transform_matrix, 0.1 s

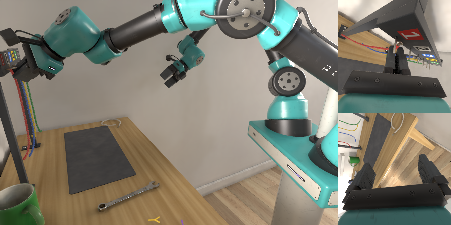R 544 -356 203, 77 19 -60, -24 -79 -56, 94. L 942 93 313, 82 -3 -57, 44 -62 65, 4. Camera 602 651 397, -7 -94 -34, -100 7 -1
right matrix: 0.587 -0.237 0.774 0.544 -0.576 -0.795 0.193 -0.356 0.570 -0.559 -0.603 0.203; gripper: 0.094
left matrix: 0.372 0.438 0.819 0.942 0.787 -0.616 -0.028 0.093 0.492 0.655 -0.573 0.313; gripper: 0.004

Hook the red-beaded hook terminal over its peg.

left matrix: 0.371 0.437 0.820 0.942 0.788 -0.616 -0.028 0.093 0.492 0.656 -0.572 0.306; gripper: 0.000
